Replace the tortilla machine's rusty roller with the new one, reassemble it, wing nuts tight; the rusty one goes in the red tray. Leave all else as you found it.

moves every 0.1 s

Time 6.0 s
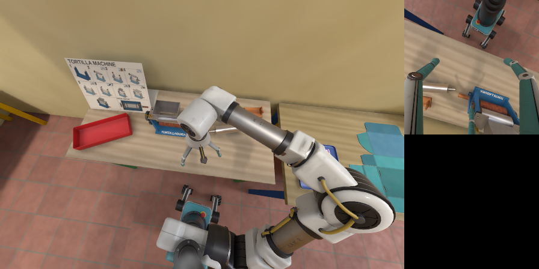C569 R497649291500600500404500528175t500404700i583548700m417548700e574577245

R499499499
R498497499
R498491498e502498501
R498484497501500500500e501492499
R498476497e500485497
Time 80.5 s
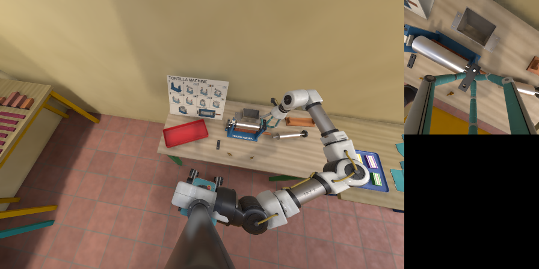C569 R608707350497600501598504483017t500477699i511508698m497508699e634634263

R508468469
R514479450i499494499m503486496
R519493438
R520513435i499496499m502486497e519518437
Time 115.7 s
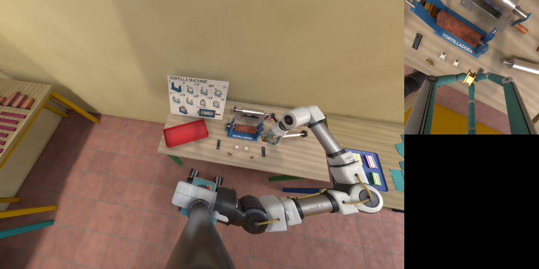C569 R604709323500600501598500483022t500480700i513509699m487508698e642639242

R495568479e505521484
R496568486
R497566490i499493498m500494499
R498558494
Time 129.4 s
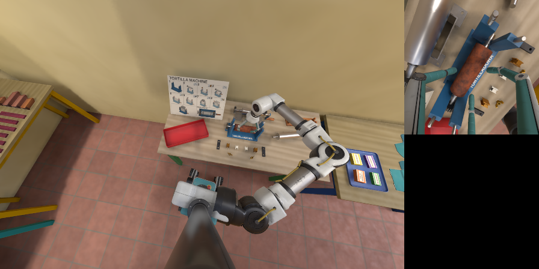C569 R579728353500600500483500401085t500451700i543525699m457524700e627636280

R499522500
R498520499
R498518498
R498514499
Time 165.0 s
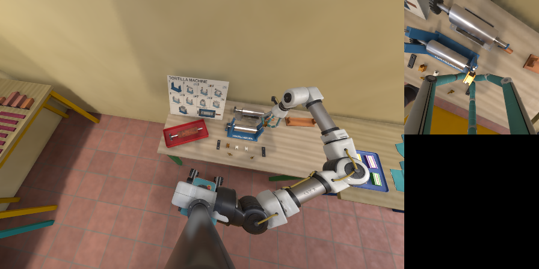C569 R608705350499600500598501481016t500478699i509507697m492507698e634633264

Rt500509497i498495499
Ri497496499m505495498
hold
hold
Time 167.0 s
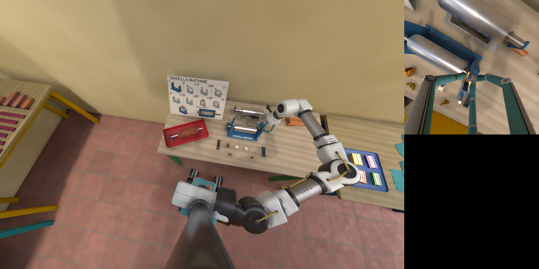C569 R609726350496600501598504483015t500478699i508507697m494507698e636642264

hold
Rt500504499i499498499m502497499
Rt500501500i500500501m500500501
Rt500499500i501500500m499500500
Rt500499500i502501500m498501500
Rt500498499m498501499
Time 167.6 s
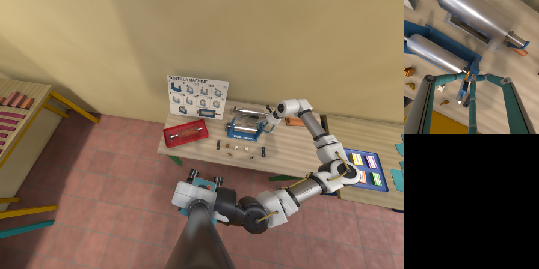C569 R609726350496600501598504483018t500476700i509508698m493508698e636642263

Rt500498500i503501500m497501500
Rt500493500i510505501m488505501
Rt500495500i511505501m487505501
Rt500498500i510504501m489504501
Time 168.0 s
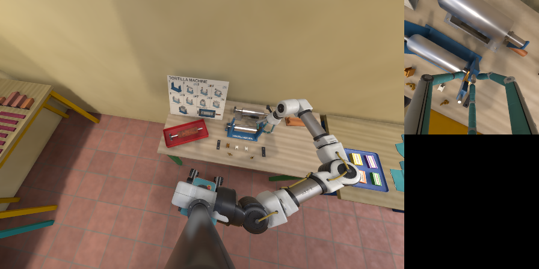C569 R609725350496600502598504483035t500470699i518512698m483512699e636642263

Rt500502500i505501501m494502501
Rt500503501
Rt500502500
Ri501500500m499500500
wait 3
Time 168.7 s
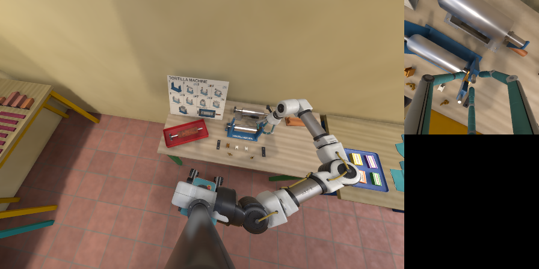C569 R609725350496600501598504483041t500473699i524513699m476514700e636642264

R499490499
R499481499e500491499
R498469499
R498462499
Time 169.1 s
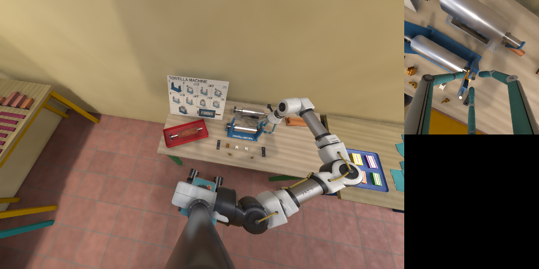C569 R609721350496600502598504483041t500473699i524513699m476514700e636640263

R498457499
R498454499
R494449497
R486445494
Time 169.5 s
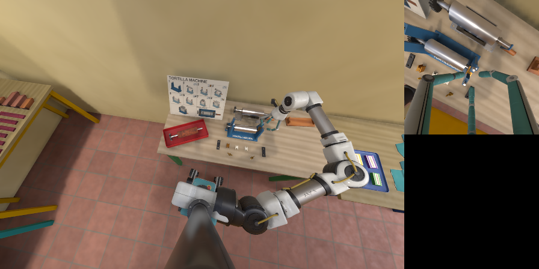C569 R608707349496600502598504483041t500473699i524513699m476514700e635635262

R471450488
R456459481499499499500e495481501
R443475475e496484500
R436487473
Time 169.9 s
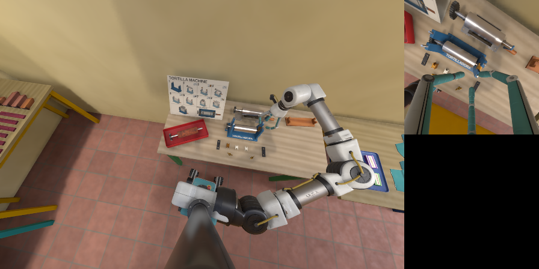C569 R597694345497600501599503484041t500473699i524513699m476514700e634629262

R433500471499500499500
R433508471
R435516471
R437523472
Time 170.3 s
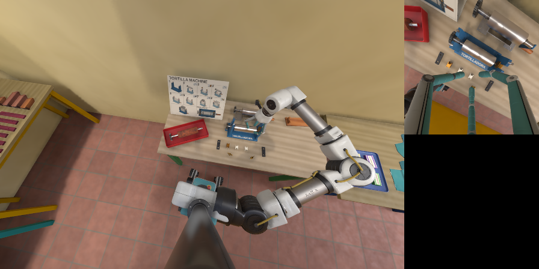C569 R577696337498600501599502484041t500473699i524513699m476514700e632627266

R441532474500500500500e490501519
R446540476499500499500e490504522
R453550479
R461556482
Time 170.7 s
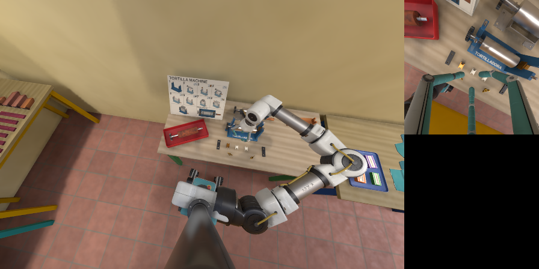C569 R560708329499600500599501483041t500473699i524513699m476514700e629628273

R470562486
R478564490500499500500
R486561493e494525517
R492553496
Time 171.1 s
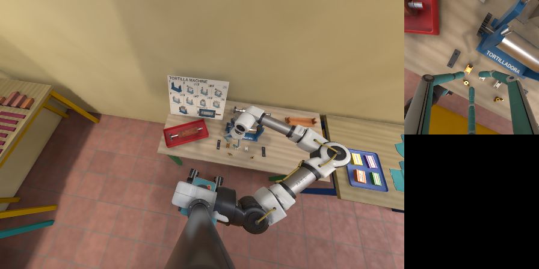C569 R552728325500600500599500484041t500473699i524513699m476514700e626635280

R496539498
R498527498
R498516499
R498509499500500499500
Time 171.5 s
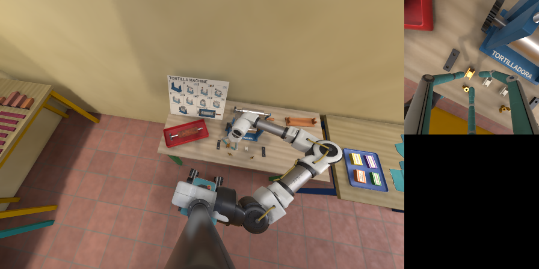C569 R552739325499600500599501484041t500473699i524513699m476514700e625640283

hold
hold
hold
hold
R499504500500501500500
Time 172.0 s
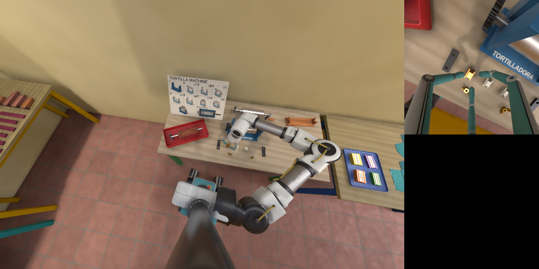C569 R551740325500600500599500484041t500473699i524513699m476514700e625640284

R499509500
R499514500
R499516499
R499515499
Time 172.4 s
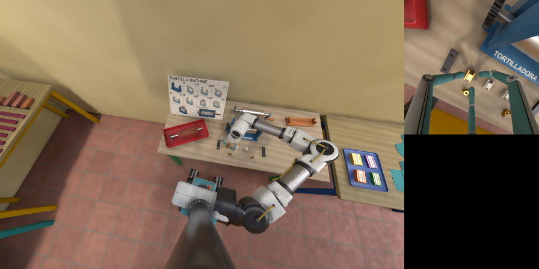C569 R551743325500600500599500483041t500473699i524513699m476514700e625642284

R499512499
hold
hold
hold
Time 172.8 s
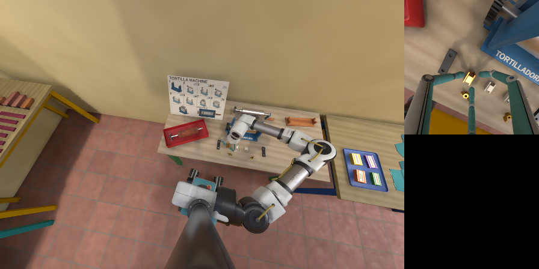C569 R551747325500600500599500483041t500473699i524513699m476514700e624644285

Rt500502500i498499500m502498500
Rt500504500i496498500m504497500
Rt500504500m504497500
Rt500504500i496498500m504498500
Rt500504500i496498500m504498500
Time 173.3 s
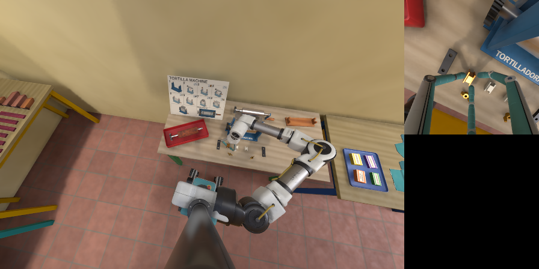C569 R551747325500600500599500483032t500477699i520511699m481511699e624644285

Rt500499500i496498500m504498500
Rt500498500i496498500m504498500
Ri496498500m505497500
Ri496498500m504497500
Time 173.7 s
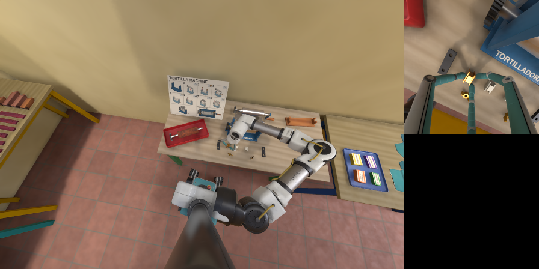C569 R552747325500600500599500483026t500476699i515509699m485509700e624644285

Ri496498500m504497500
Ri496497500m500500499
Ri496497500m499500500
Ri496497500
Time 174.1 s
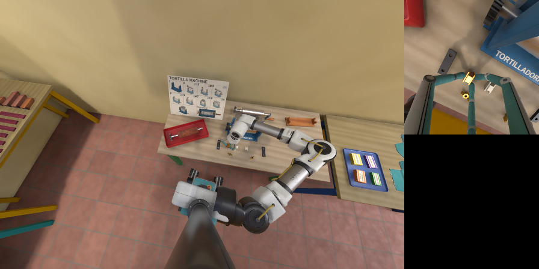C569 R552747325500600500599500483022t500476699i511507700m487508699e624644285

Ri496497500
Ri495496500
Ri495496500
Rt500501500i495496499
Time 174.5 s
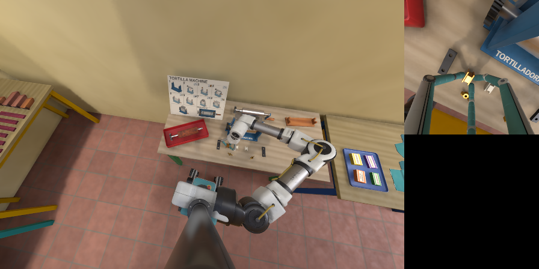C569 R552747325500600500599500483020t500475700i507505701m486507700e624644285

Rt500502499i497497498m503499499
hold
hold
hold
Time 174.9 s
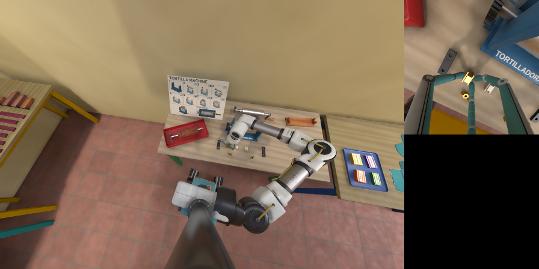C569 R552747325500600500599500483018t500475699i506505700m489507699e624644285

Rt500504499i496496498m502499499
Rt500508498i491493496m507496497
Rt500509498i490492495m508495497
Rt500509498m507496498
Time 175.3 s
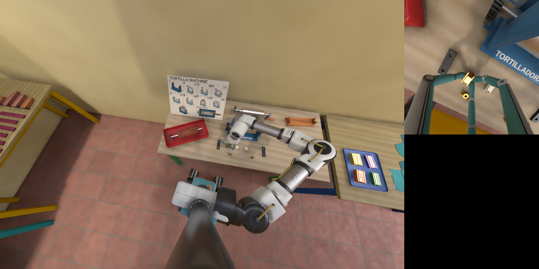C569 R552747325500600500599500483013t500476699i503505699m493505697e624644285

Rm505497498
hold
hold
R499490499
